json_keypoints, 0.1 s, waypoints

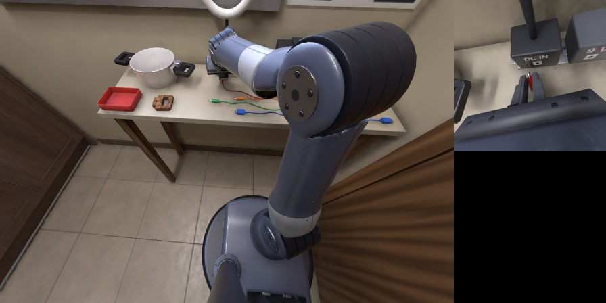R 600 230 843, 66 12 -74, 18 -98 0, 12. Base. Camera 8 160 1228, 51 4 -86, 8 -100 0
{"arm": {"points": [520.8, 216.0, 931.8, 596.9, 246.1, 842.5, 602.7, 214.9, 842.5]}, "base": [0.0, 0.0, 0.000]}

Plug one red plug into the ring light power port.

{"arm": {"points": [517.0, 217.2, 916.5, 593.4, 243.8, 827.3, 597.5, 224.2, 827.3]}, "base": [0.4, 0.0, -0.001]}
